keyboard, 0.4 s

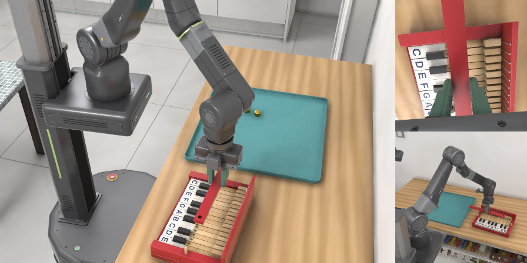R 46 853 849, 0 100 1, 93 1 -36, 23. Base. Camera 965, 0 63 78, 100 1 0

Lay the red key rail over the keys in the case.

> a31 f3 s50 q1 x23
